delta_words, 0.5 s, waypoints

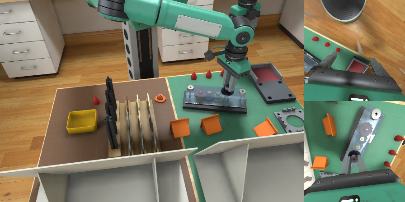R 245 579 687, 0 100 0, -42 0 91, 21. L 339 520 945, 0 100 0, 90 0 43, 110. Camera 673, -3 68 73, 100 5 0

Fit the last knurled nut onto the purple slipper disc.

R left 1 down 1 ccw 4 open 27 L right 0 tipaway 0
